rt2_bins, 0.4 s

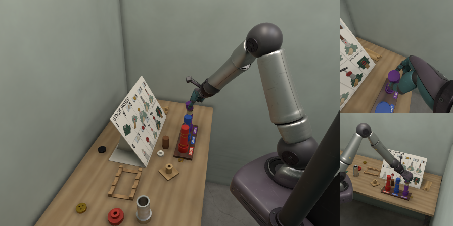R 629 13 185, 24 30 -92, 78 -63 0, 20, tips 15 21 124, 15 68 125, 7 45 63, -10 43 56, -22 42 51. Base. Camera -173 602 834, 70 -41 -58, -48 -88 4

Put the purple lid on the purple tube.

0 128 128 125 128 128 128 241 128 128 128 128 128 128 128 128 128 128 128 128 128 128 128 128 128 128
